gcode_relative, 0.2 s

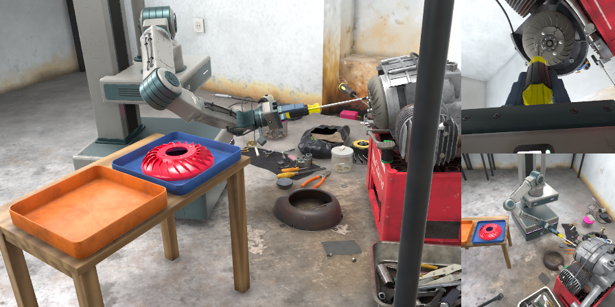R 556 -54 395, 97 13 19, 6 63 -77, 31. Base. Camera 745 -1589 952, -25 87 -42, 97 25 -6

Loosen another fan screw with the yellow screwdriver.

G91 G1 X0.2 Y-0.7 Z-0.5 A0.0 B0.0 C0.0 S21.0
